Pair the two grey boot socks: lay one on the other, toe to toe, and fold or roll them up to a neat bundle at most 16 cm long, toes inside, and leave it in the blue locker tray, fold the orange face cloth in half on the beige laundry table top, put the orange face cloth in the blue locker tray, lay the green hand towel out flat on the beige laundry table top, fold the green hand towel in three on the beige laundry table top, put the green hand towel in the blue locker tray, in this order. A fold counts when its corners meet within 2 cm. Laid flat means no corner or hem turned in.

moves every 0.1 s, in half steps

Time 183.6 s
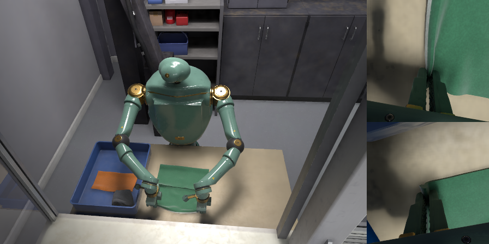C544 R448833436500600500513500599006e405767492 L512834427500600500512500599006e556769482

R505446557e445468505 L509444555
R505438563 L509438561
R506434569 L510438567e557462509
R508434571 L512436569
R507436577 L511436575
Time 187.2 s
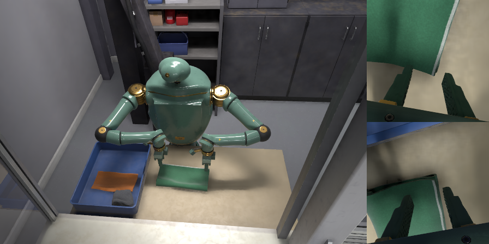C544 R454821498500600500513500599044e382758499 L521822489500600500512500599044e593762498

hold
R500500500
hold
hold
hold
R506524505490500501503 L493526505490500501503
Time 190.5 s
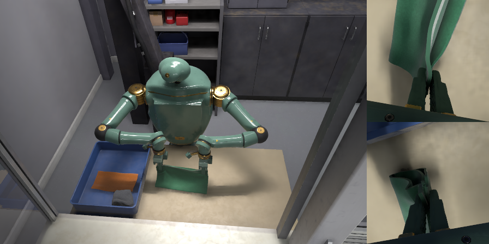C544 R454813481499599489512511599007e384751496 L515814473498599489512511599008e587758492

R498412496522500498500e500446496 L500412498522500496500
R501410512526500498500 L501410514526500496500
R502416520528500498500 L502416522528500496500
R503446516520500498500 L503446516518500498500
hold
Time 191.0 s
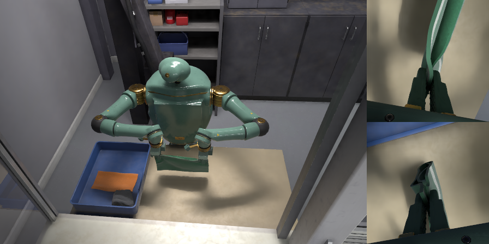C544 R454792483501600510513490599007e384737496 L516793475501600509512491599008e585742489

L500500502
L500500502502500498500
L502500502
hold
hold
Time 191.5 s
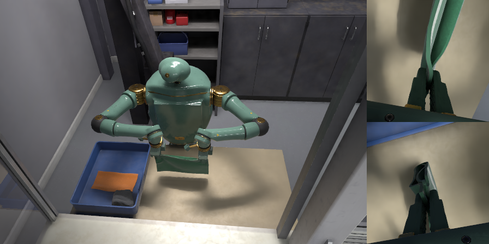C544 R454792483501599510513490599007e384737496 L516793476501599510512490599008e585741488

L500500500
hold
hold
R500498502
hold
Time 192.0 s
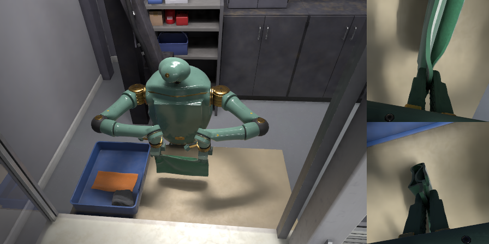C544 R454792483501599510513490599007e384737496 L516793475501599510512490599008e585741488

hold
hold
hold
hold
hold
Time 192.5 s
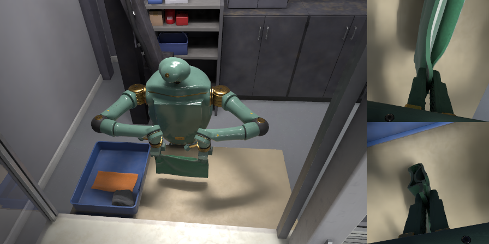C544 R454792483501599510513490599007e384737496 L516793476501599510512490599008e585741488

hold
hold
hold
hold
hold
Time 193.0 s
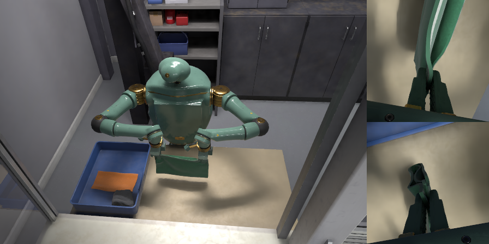C544 R454792483501599510513490599007e384737496 L516793476501599510512490599008e585741488

hold
hold
hold
hold
hold
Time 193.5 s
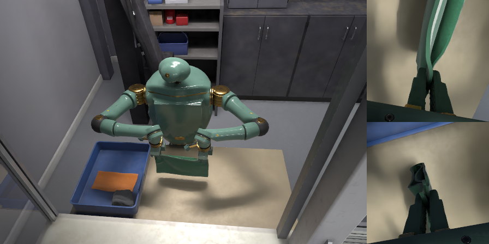C544 R454792483501599510513490599007e384737496 L516793476501599510512490599008e585741488

hold
hold
hold
hold
hold
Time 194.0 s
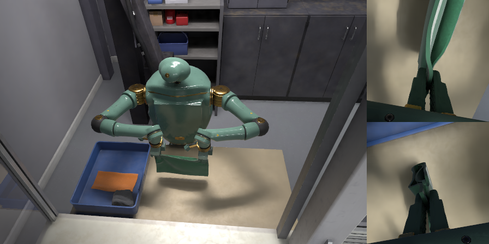C544 R454792483501599510513490599007e384737496 L516793476501599510512490599008e585741488

hold
hold
hold
hold
hold
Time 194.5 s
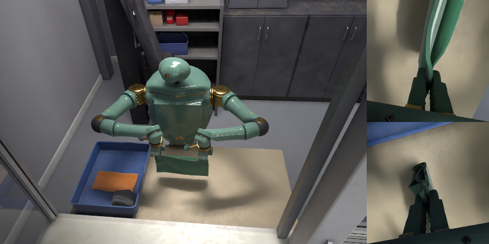C544 R454792483501599510513490599007e384737496 L516793476501599510512490599008e585741488

hold
hold
hold
hold
hold
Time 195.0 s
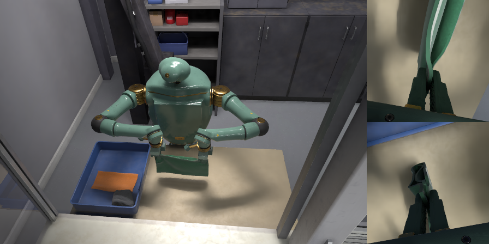C544 R454792483501599510513490599007e384737496 L516793476501599510512490599008e585741488

hold
hold
hold
hold
hold
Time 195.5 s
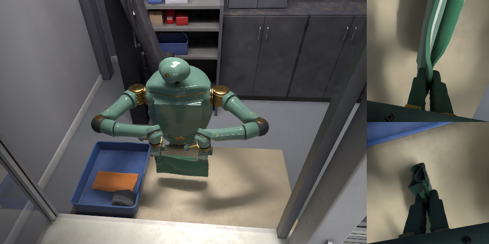C544 R454792483501599510513490599007e384737496 L516793476501599510512490599008e585741488

R497526488512500499500 L499526488510500499500
R496550472520500498500 L496550472518500498500e479542488
R496556457 L494556457
R494550453500500500500 L494548453502500500500
R494546453494500501500 L494544453496500502500
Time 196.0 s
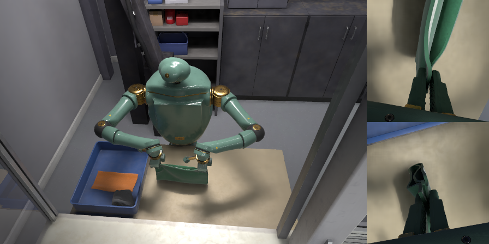C544 R453803475502598519513481597007e386746495 L515804467503598519512481597008e580750486

R494544451492500501500 L492542449492500501500
R493548445490500501500 L493546445490500501500
R493548445490500499500 L493548445490500501500
R495546447490500499500 L493544447490500501500
R494544449488500501500 L493542447490500501500
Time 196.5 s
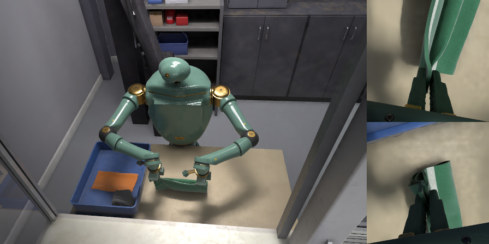C544 R451816460502599512513488598007e390755494 L513817453502599512513488598008e573759484

R494542451490500501500 L494542449490500501500
R494542453490500501500 L494540453490500501500
R496540455490500501500 L494536457490500503500
R496536457490500501500 L494536457490500503500
R496536459490500501500 L494536457490500501500
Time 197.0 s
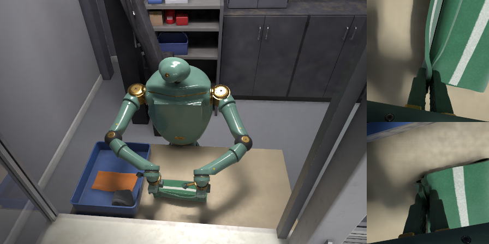C544 R450827448500600505512495599007e396762493 L511829440500600505513495599008e566767484

R495534461490500501500 L493532461490500501500
R498522476 L496520476
hold
hold
hold
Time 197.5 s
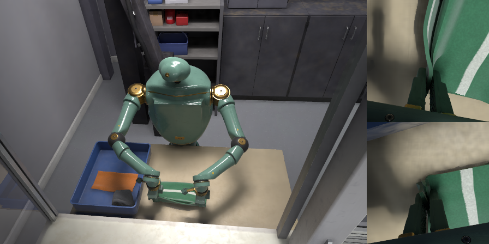C544 R449832443500600501512499599007e399765493 L510833435500600501513499599008e562769484

hold
R500502500498500500523 L500500500498500500522
hold
hold
L500498500
hold
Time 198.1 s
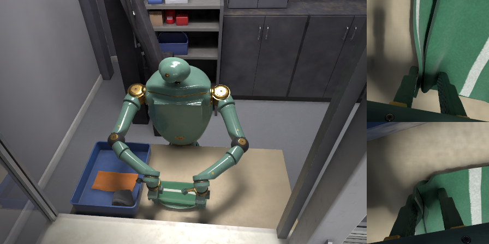C544 R449832442500600500512500599030e399765493 L510833435500600500513500599030e563769484

hold
hold
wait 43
R500496500 L500496500
R501484492 L499484492
R499468486500500500514 L497468486500500500514
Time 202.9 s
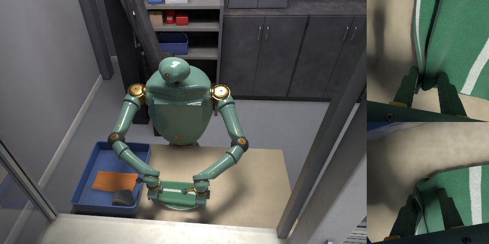C544 R449830441500600500512500599030e399765493 L510831433500600500513500599035e562768483

R499450486 L497450486
R497440488 L497440490
R499460494 L498460496
L500486498
hold
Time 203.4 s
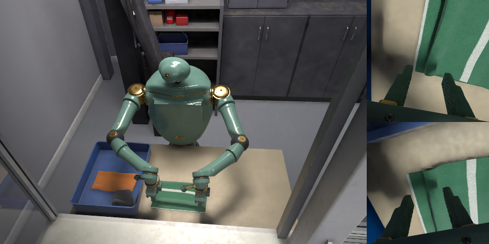C544 R449821439500600500512500599044e399759491 L510822431500600500513500599044e562763481

hold
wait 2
R500498500
R500502502 L500504502
R499522506504500498500 L497524506504500500500
R499544510506500499497 L497544510506500499500
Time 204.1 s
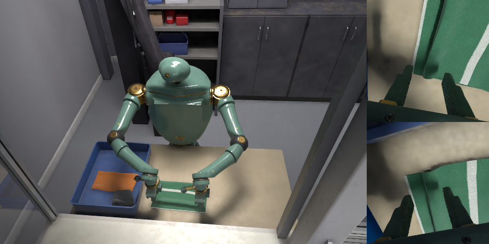C544 R449824440500600502512498599044e400760491 L510826432500600502513498599044e561764482

R499550508506502499500 L497550508506500499500
R497542506506502501500 L497544506506500499500
R499532506504500500500 L497534506504500500500
R502520504500500500492 L500520504500500500490
R501510506500500500500 L502510504
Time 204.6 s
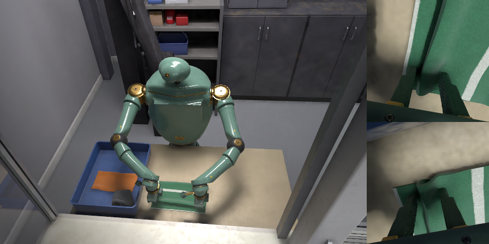C544 R449833441501600506513494599033e402766492 L509835433501600506513494599034e557769483

R499502508500500500490 L501502506500500500491
R499502508500500500490 L501502508
R499502508500500500490 L501502510500500500490
R501502510500500500490 L501502510500500500490
R501502510500500500493 L501502508500500500492
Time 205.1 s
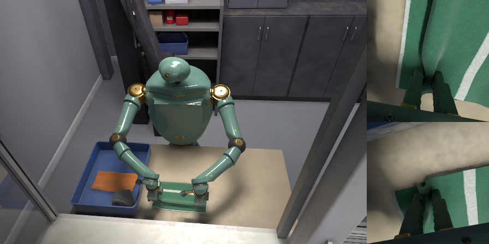C544 R449833443501600506513494599008e401766493 L509835435501600506513494599008e559770483

R501502510500500500493 L501502510500500500492
R499504510 L503502510
R499504510 L503502510
R499504510 L503502510
R499504508
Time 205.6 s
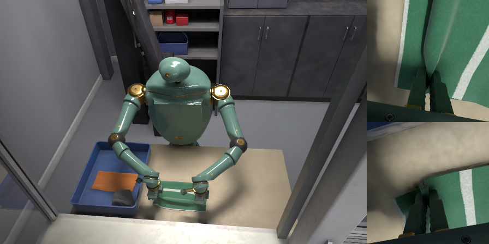C544 R449833445501600506513494599007e399766493 L510835437501600506513494599008e561770484

hold
hold
R499486508496500502500 L501484506496500500500
R501468510492500501500 L501464510492500501500
R499462506492500501500 L501458510492500501500
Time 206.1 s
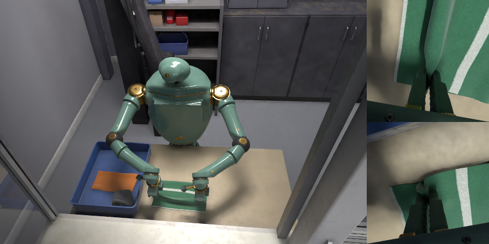C544 R449829446500600502513498599006e396764494 L510830439500600502513498599008e564768484

R500462498 L502460504494500499500
R501470486498500500500 L502470496
R502476478 L503476492
R499486484 L502486496500500502500
R500494496
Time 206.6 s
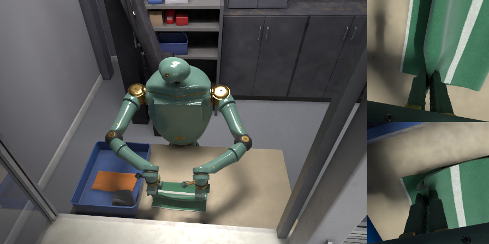C544 R449822443500600500513500599006e397760492 L510824438500600500513500599008e566765483

L500498500
hold
hold
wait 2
R498518496 L500518496
R499538490 L499538492
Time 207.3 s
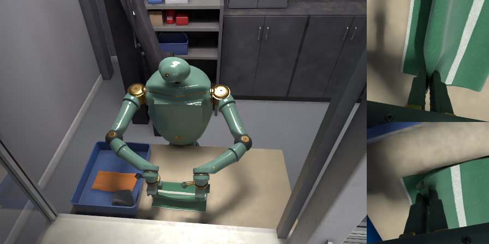C544 R449824442500600500513500599006e397761492 L510825437500600500513500599008e566765483

R501542490 L499544490
R499536492 L499534490
R500520496 L498520496
hold
R500500502
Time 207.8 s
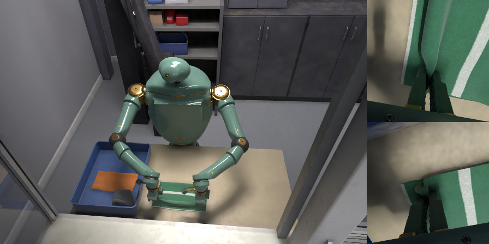C544 R449831440500600500513500599006e400766493 L510833435500600500513500599008e563770484

hold
hold
R500500502500500500524 L502498502500500500522
hold
hold
hold
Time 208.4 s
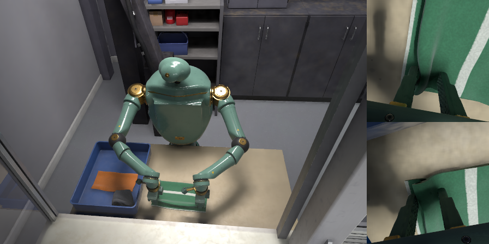C544 R449832441500600500513500599030e400766493 L510833435500600500513500599030e563769484

R500496500 L498498500
R499484492 L499484492
R497470486500500500514 L499468486500500500514
R497452486 L497450486
R499442488 L497444490
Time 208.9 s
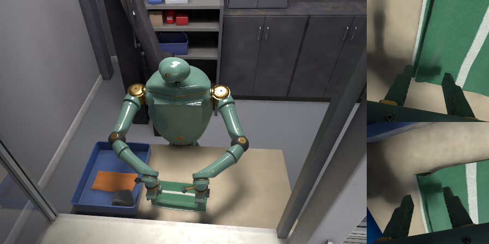C544 R449824438500600500513500599044e401762492 L510825432499600500513500599044e562766483

R499460492 L499460494
R500486498
L500498500
hold
hold
hold
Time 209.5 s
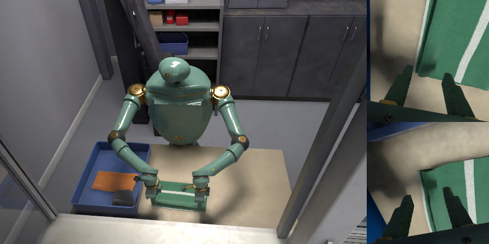C544 R449820437500600500513500599044e401760491 L509822432500600500513500599044e562763482

hold
R500524502508500499506 L500526496508500499506
R502548502518500498511 L499550490518500498511
R502556498520500498500 L499556488520500496500
R502548498516500499500 L501550490516500497500
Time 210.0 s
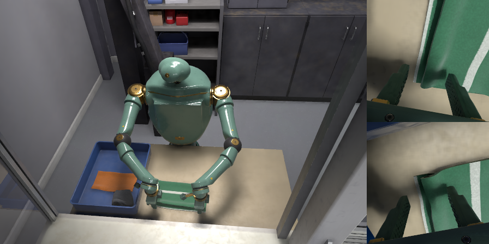C544 R449830437502599513513487598055e408764490 L509832430502599513513487598055e553766481

R500534502508498499500 L500536496508500499500
R500522504502500500489 L500522500502500498489
R501512506500500500500 L499512506
R501506510500500500478 L501504510500500500478
R501504512 L503504510
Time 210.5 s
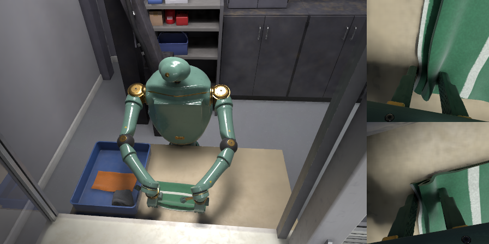C544 R449834438502599516513484598033e412766491 L510835431502599516513484598033e548768481

R499504512500500500490 L503506510500498500490
R501504514 L503504512
R501506512500500500490 L501506512500500500490
R501506512500500500490 L501506512500500500490
R499506512500500502493 L503506512500500500493
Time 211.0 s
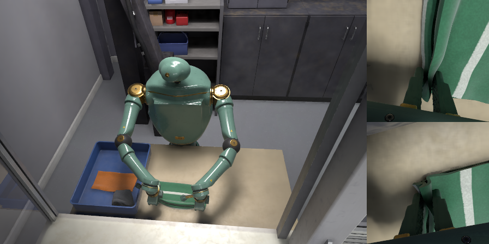C544 R450834441502599516512484598011e408767491 L510835433502599516512484598011e551769481

R499506514500500502493 L503506514500500500493
R501506514500500500494 L503506514500500500495
R499506510500500500495 L503506510500500500495
R500506504500500500495 L502506504500500500495
R500506502500500500495 L502506502500500500495
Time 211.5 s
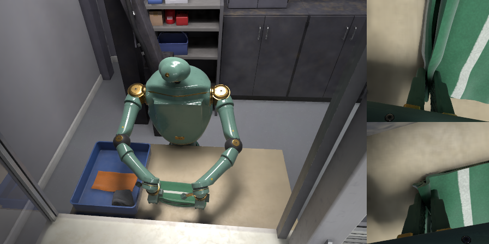C544 R450833443502599515513484598009e406767492 L510835435502599515512485598009e554769482

R500506504500500500495 L502506502500500500495
hold
hold
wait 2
R500482522 L504480522
R502456542 L506454543
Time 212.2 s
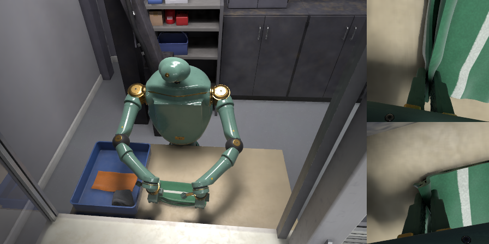C544 R450832445502599515513484598009e404766492 L510833437502599515512485598009e557769482

R505436555 L509436555
R507424559 L507424559
R505416559 L507416559
R503410556502500502500 L509412559
R504404549 L508404551502500500500
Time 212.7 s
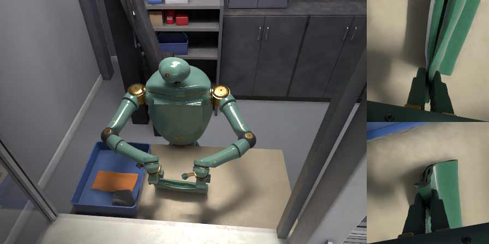C544 R452812459502599514513486598009e391755493 L512813452502599514512486598008e572758484

R505400539500498502500 L507398539500500500500
R502396528498498502500 L504396528498500500500
R500392524498500502500 L504394524498500500500
R500392522496500500500 L504392522498500500500
R502400520496500500500 L504400522496500500500
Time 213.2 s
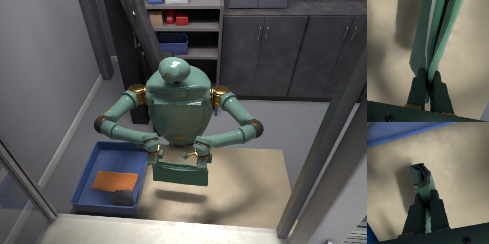C544 R453783467502599511513489599009e388734494 L513785459501599511512489599008e577739484

R501436514 L503438514
L501478506
hold
L500500500
hold
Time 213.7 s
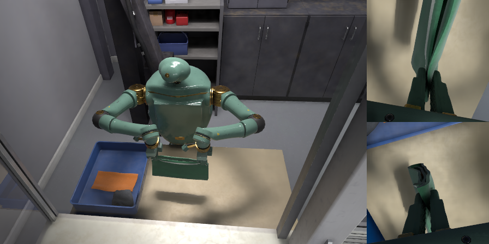C544 R453776468502599511513489599009e388728495 L513777461501599510512490599008e578733485

hold
hold
hold
hold
hold
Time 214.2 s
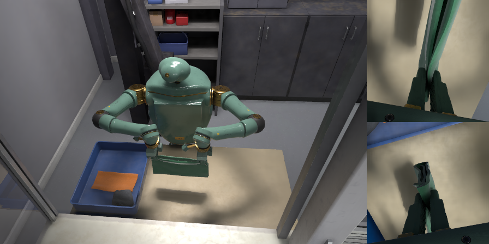C544 R453775468502599510513489599009e388728495 L513777461501599510512490599008e578733485

hold
hold
hold
hold
hold
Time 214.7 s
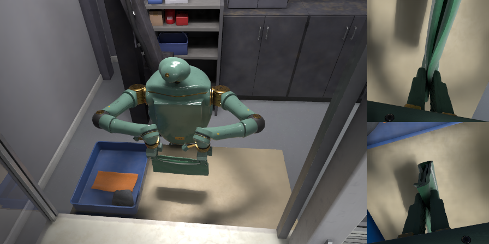C544 R453775468502599510513489599009e388728495 L513777461501599510512490599008e578733485

hold
hold
hold
hold
B496495500
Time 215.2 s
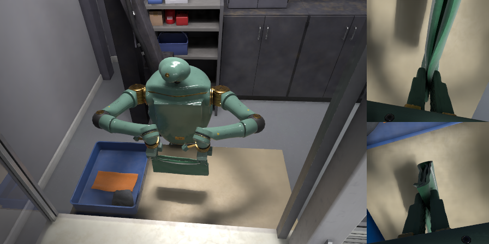C544 R453775468502599510513489599009e388728495 L513777461501599510512490599008e578733485

B488486500
B480478499
B475472499
B472468499
B471467499
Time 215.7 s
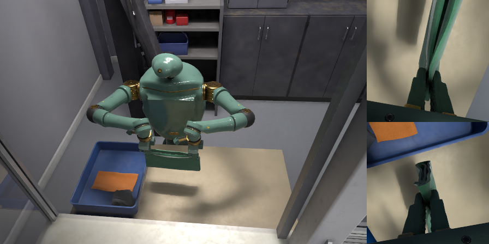C544 R441775481502599510513489599009e376728508 L501777473501599510512490599008e566733497

B473470499
B477474499
B483481500
B492491500
hold
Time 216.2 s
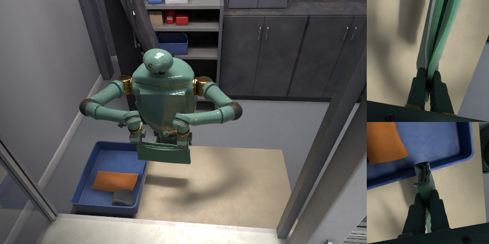C544 R429775493502599510513490599009e365729519 L490776485502599510512490599008e555733508

hold
hold
hold
hold
hold
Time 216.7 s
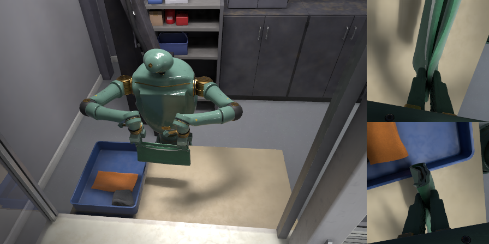C544 R430775492502599510513490599009e365728519 L490777484501599510513490599008e555733508

hold
hold
hold
hold
hold
